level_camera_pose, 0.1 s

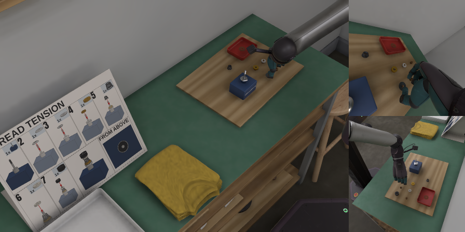R 344 1152 1193, -1 100 1, 16 -1 99, 14, tips 17 26 107, 17 68 108, 7 43 74, -10 40 66, -21 39 60. Base. Camera 1186, 0 76 65, 100 0 0
R586788548499600501516499599014t500500500i500500500m500500500r500500500l500500500 B500500500

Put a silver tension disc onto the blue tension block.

R587789547500600500516500599015t500499500
